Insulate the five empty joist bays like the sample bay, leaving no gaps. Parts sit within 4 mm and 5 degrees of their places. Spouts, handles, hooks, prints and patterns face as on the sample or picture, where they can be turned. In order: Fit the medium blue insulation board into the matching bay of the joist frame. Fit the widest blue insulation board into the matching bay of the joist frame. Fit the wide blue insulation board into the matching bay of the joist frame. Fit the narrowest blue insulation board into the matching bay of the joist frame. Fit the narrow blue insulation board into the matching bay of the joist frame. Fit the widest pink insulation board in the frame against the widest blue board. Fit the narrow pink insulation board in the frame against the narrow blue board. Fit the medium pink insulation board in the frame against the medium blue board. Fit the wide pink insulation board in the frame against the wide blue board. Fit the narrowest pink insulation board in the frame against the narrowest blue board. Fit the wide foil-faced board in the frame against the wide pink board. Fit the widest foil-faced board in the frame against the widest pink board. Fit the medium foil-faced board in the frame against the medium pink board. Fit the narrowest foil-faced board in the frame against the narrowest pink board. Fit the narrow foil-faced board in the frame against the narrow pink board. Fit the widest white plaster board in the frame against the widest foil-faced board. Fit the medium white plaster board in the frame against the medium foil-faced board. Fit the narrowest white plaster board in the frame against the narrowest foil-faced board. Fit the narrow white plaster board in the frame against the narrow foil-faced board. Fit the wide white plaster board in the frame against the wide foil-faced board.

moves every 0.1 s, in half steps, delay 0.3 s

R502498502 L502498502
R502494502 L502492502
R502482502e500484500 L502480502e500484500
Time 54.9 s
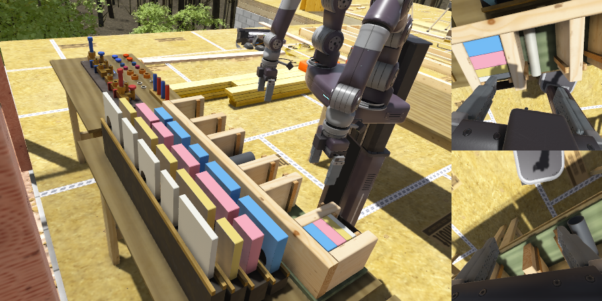C534 R558645584500600500519500402094e584524593 L587639440501600501481500598094e609525473

R502468502e498468500 L502466502e500468500
R502454502e502456502 L502452502e500456502
R502446504e508452503 L502446502e502452504
R502448504e506450502 L502446502e502452504
R502456502e498456500 L502454504e500456500
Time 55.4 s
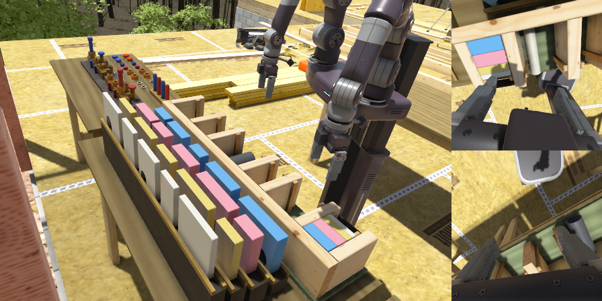C534 R558640584500600500519500402094e584520593 L587634440501600501481500598094e610522473

R502458502e498458498 L502458504e498458498
R500456502e500456500 L500456502e500456500
R500456502e500458500 L500456502e500458500
R502460502e498460500 L502458502e500460498
R502468502e492464497 L502468502e496464494
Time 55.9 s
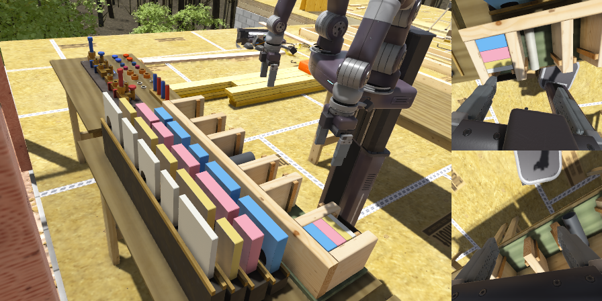C534 R558627584500600500519500402094e585508594 L587622440501600501480500598094e610509474

R502482502e490478497 L502482502e496478494
hold
hold
hold
hold
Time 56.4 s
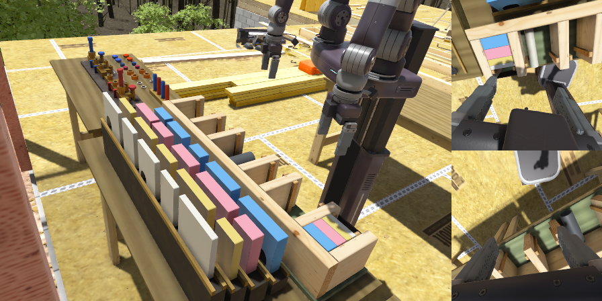C534 R558620584500600500519500402094e584499593 L587614440501600501480499598094e609500473

hold
B505503506
B515509518
B527516533
L493504492 B538524546
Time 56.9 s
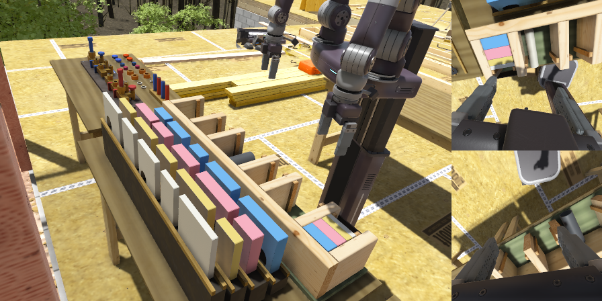C534 R558620584500600500519500402094e584499593 L587614440501600501480500598094e609500473

B546529556
B552533562
B553534565
B551534563
B546530557
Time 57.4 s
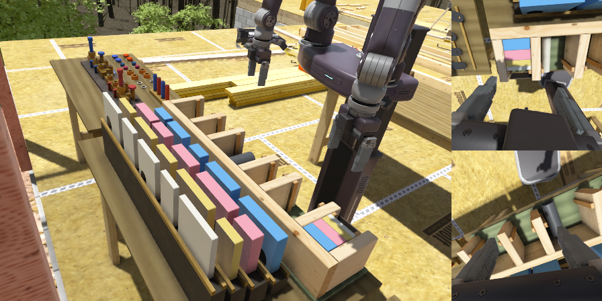C534 R541620557500600500534500406094e568499573 L591614418501600501466500594094e608500457

B538524547
B528517535
B516510521
hold
hold
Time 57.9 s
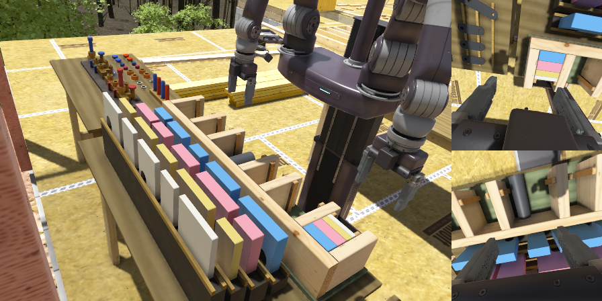C534 R525620514500600501552501415094e547499535 L602615388501600501448499585094e611500430

hold
hold
hold
hold
hold
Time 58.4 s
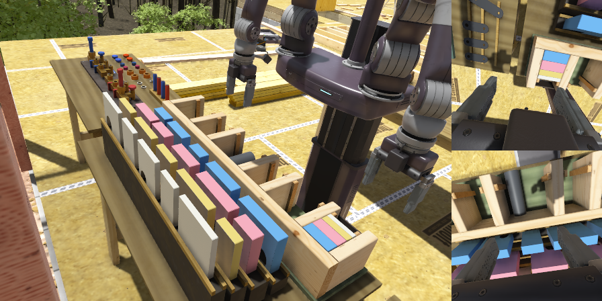C534 R524620511500600500554500416094e545499529 L604613388500600501446500584094e613500427

hold
hold
R491506509500490500500
R475514512500478500464
R453528517500460500500
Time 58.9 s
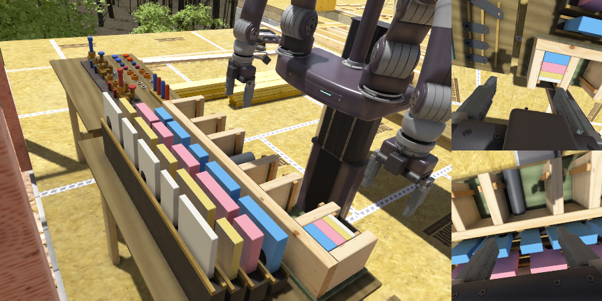C534 R524620510500600500554500416094e545499528 L604614386501600501446499584094e612500426

R437538522500446500500
R428544529500438500500
R424544531498434500500
R424546531498432502500
R424546531500432502500
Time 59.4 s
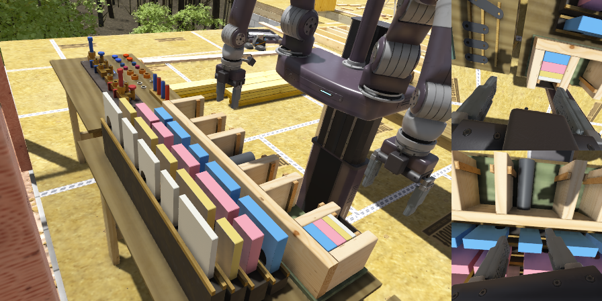C534 R513627514501600500578500437058e536504528 L604614387501600501446499584094e612500426

R424546531500432502500
R424546529500434502500
R424546529500434502500
R424544529500434502500
R428542527500436502500
